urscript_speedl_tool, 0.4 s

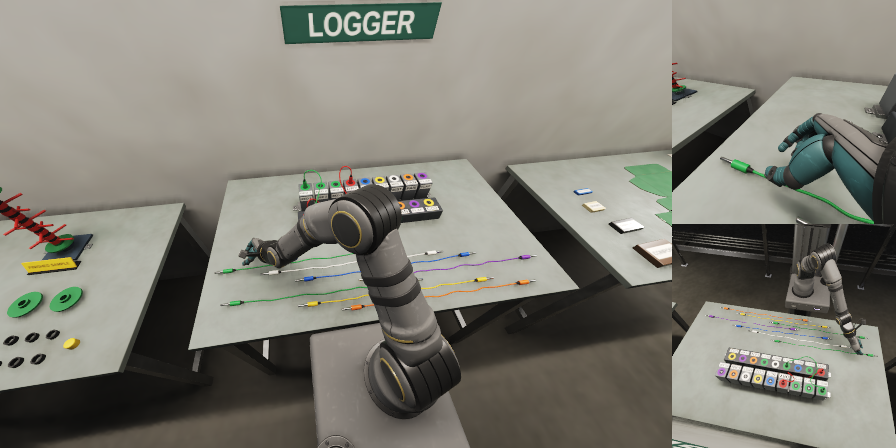R -290 634 386, -67 71 -19, -18 9 98, 14, tips 13 21 104, 13 58 105, 6 36 62. Base. Camera 1546, 0 77 64, 100 0 0

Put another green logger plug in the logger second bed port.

speedl(in_tool([-0.006, -0.006, 0.018, 0.00, 0.00, 0.00]), a=5)
rq_move(210)
set_thumb([0.000, 0.000, 0.000])
set_index([0.000, 0.000, 0.000])
set_middle([0.000, 0.000, 0.000])
set_base([0.000, 0.000, 0.000])
